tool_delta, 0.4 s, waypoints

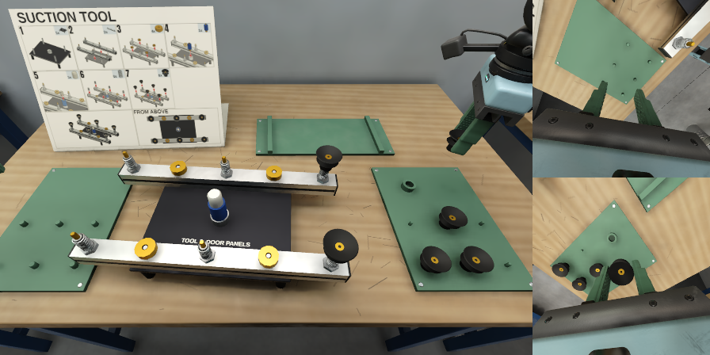R 341 288 331, -1 100 0, 44 0 90, 37. L -389 265 217, 0 100 0, 37 0 -93, 46. Base. Head 0 50. Camera 1282, 0 76 65, 100 0 0

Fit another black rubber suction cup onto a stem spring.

R579457465500500500498 L500500500 B500500500
